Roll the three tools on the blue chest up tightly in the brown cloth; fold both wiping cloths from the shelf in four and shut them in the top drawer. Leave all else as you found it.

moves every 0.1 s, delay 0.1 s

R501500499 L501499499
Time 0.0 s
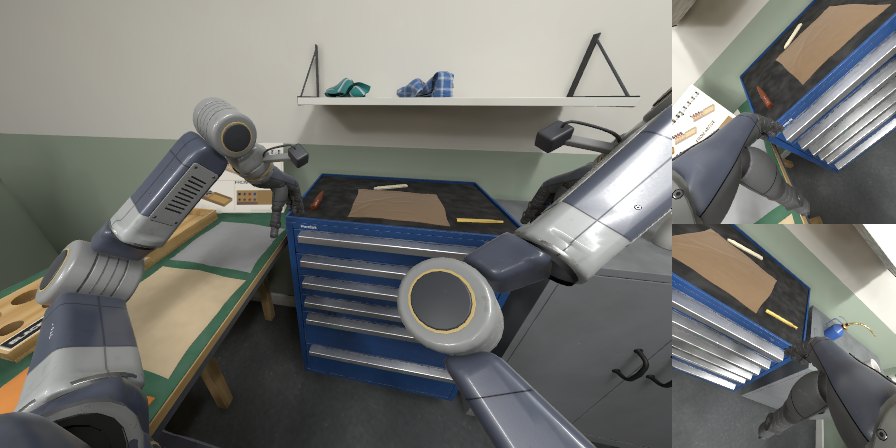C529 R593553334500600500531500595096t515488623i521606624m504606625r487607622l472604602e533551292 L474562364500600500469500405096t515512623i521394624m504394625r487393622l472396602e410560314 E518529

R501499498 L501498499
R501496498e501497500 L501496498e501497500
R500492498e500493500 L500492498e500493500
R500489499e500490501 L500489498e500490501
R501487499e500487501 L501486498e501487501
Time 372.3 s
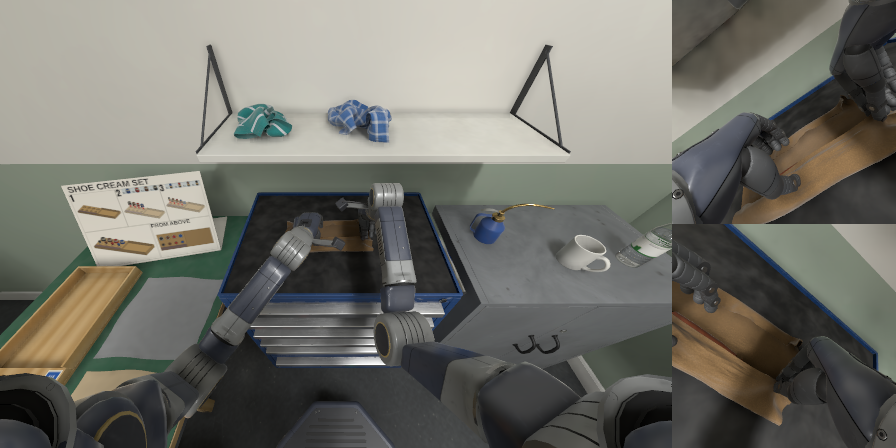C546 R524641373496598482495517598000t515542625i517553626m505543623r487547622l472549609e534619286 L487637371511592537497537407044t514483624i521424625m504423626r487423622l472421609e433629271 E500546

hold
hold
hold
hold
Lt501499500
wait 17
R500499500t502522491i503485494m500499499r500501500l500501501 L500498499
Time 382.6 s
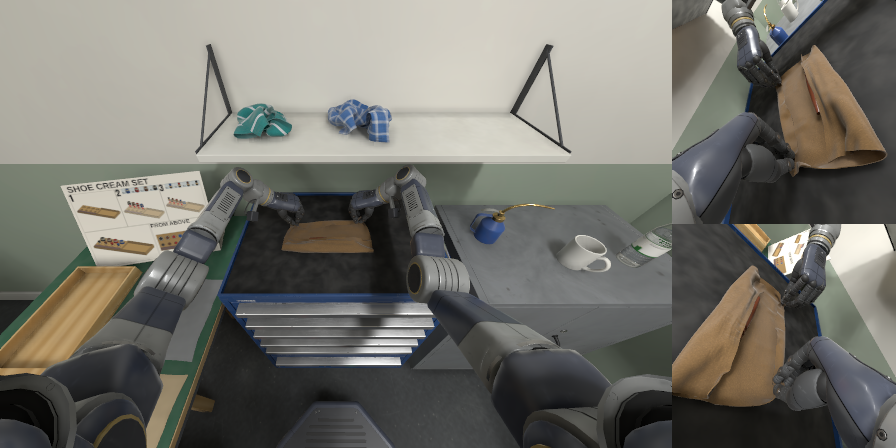C546 R521641391493599514403490521000t515539625i521550626m504551626r487549622l472553609e551599306 L465642389508599514403511479000t515459625i522449626m504449626r487449622l472448609e425596304 E500546

Rt500506500l500496500 Lt501493497i499505498m500502499
Rt500508499m500497499 Lt502480493i498512495m500506497
Rt501509499 Lt504469487i497516493m501509496
Rt502514495i499493497m501495497 Lt505466485i498517492m501509496
Rt503525490i498488495m501492496
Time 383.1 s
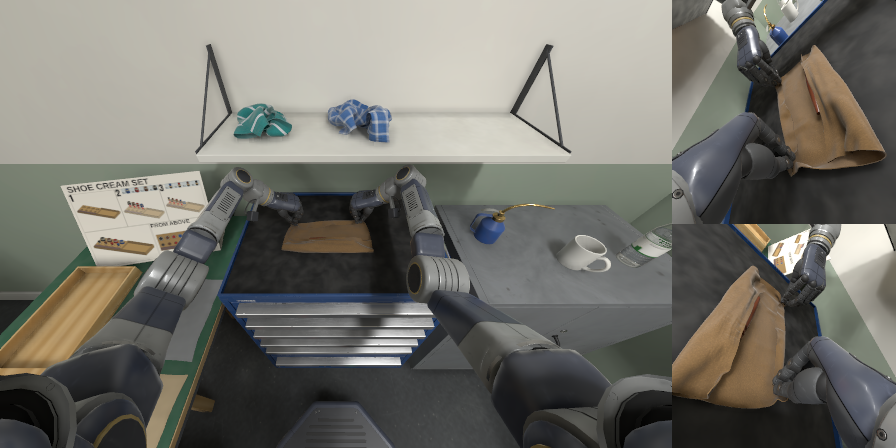C546 R521641391493599514403490521000t514540626i521548625m504549627r487546622l472549609e551599306 L465642389508599514403511479000t514455625i523452625m504452626r487453622l472451609e425596304 E500546

Rt504534484i497484492m501489494 Lm501509495
Lt505470486
hold
Rt505530486m503491495
hold
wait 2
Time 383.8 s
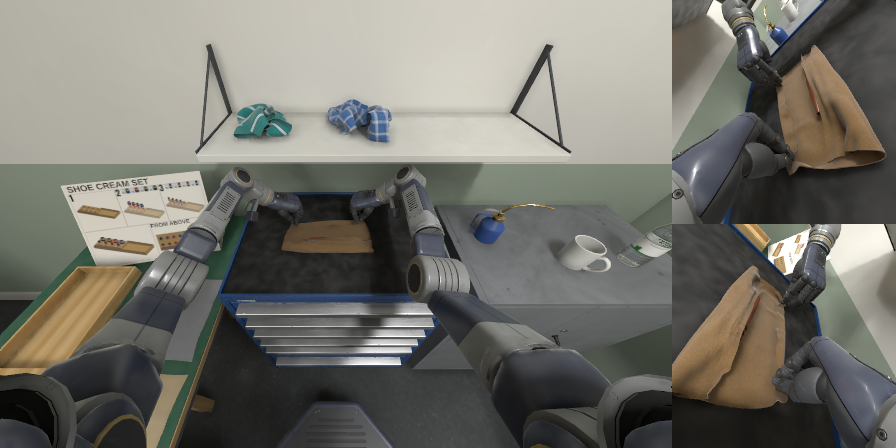C546 R521641391493599514403490521000t514545624i523548625m503549627r487546622l472549609e551599306 L465642389508599514403511479000t513454625i521450626m504451626r487453622l472451609e425596304 E500546

hold
Rm502489494
hold
R501496497500501502500 L500497498500499499500
R503493496501502505500 L498493497501498496500
R503491496501503506500 L497492496501497494500e492503495
R503491495501504506500 L497492495501496494500
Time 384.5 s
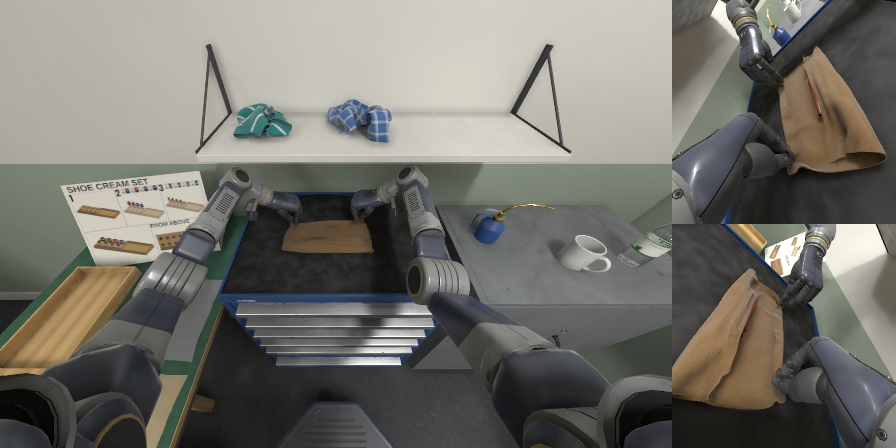C546 R522640391488598515404485523000t514546624i523548625m502549626r487546622l472549609e551602304 L464640389512598515404515477000t513454625i521450626m504451626r487453622l472451609e422597302 E500546

R503491495501504506500 L498492496501497494500
R503492495500503506500 L498492496500497493500
R503493495500503506500 L498492496500496494500
R502493495501503506500 L498493496501496494500t502503500i500500499m500498499r500497500l500496500
R502492494501503506500 L499492495501497494500t501504500i501499500m500498500
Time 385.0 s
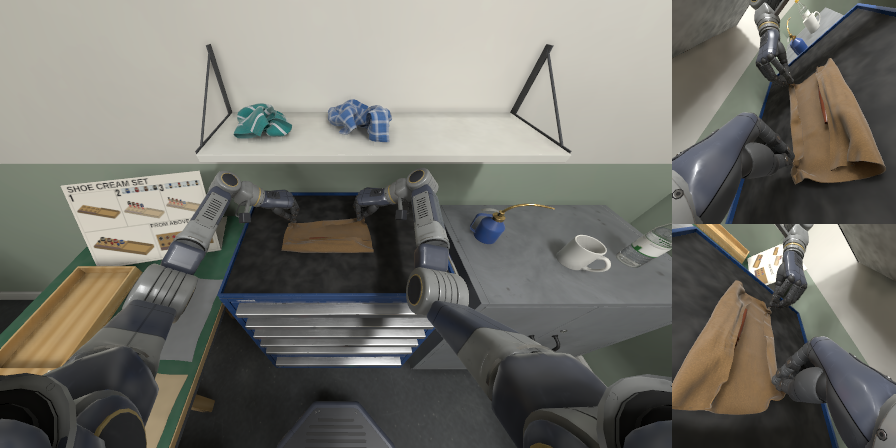C546 R523635389478596517408474529000t514546624i523548625m502549626r487546622l472549609e551607301 L463636387522596517408526470000t513454625i521450626m504451626r487453622l472451609e419601298 E500546

R502492494501504506500 L498492494501497494500t501503499
R502493494501504506500 L499492495501496494500t501499498i501501500
R502493494501503506500 L499493495501496494500t501497498i500502499
R502495495500502504500 L500495496t501496498i500503499m500501499
Lt501496499
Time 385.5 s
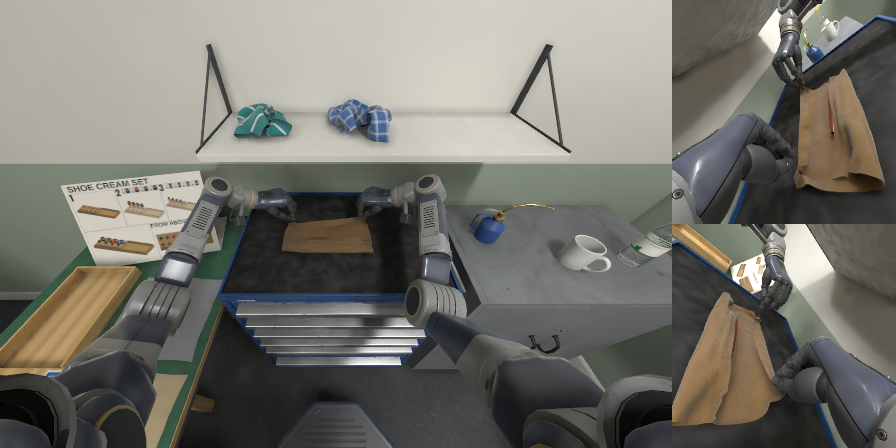C546 R523631387469593521414463534000t514546624i523548625m502549626r487546622l472549609e550612297 L463632386532593521414537465000t514457623i522449626m504449626r487450622l472447609e417606293 E500546

L500499499500500500500
hold
hold
L501500499498494501500
L502500499496488502500t501500500i500499500m500498500r500496500l500497500
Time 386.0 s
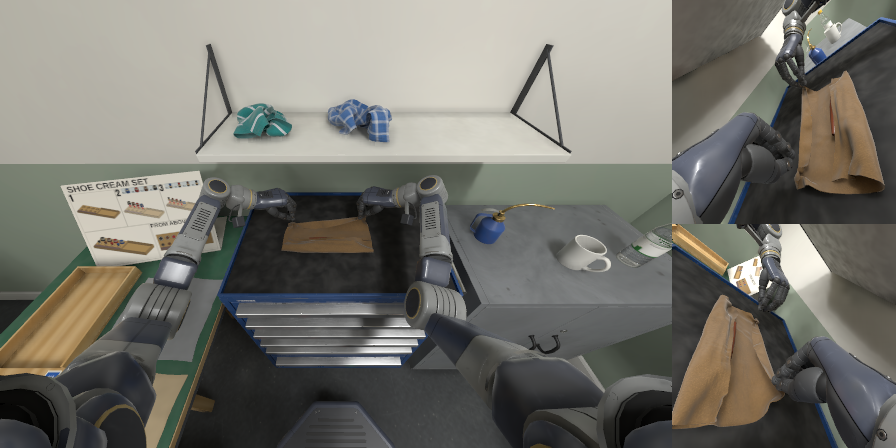C546 R523631386468593520414463535000t514546624i523548625m502549626r487546622l472549609e550611297 L463632386531593521414537464000t514457624i522449626m504450625r487450622l472447609e417606292 E500546

L502500500496486503500t500509501i501491501m500492501r500489500l500492500
L502501500497486503500t500517501i500485501m500487501r500486500l500485500
L501501500497487503500t500516500i500487499m500488499r500490499
L501502500496487503500i498490499m500490499r500491500l500490500e497500498
L502502501496486503500t501504500i498496499
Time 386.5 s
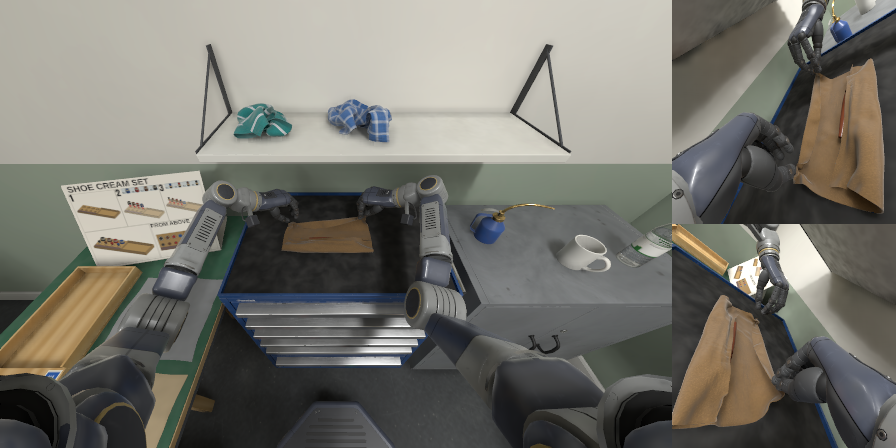C546 R523631387468593520414463535000t514546624i523548625m502549626r487546622l472549609e550611297 L463633386521596520425529440021t514472624i523435626m504437625r487436621l472433609e416609289 E500546

L501502501496486503500
L501501501496486503500
L502501501497486503500
L502502501496487503500
L502504501495487502500
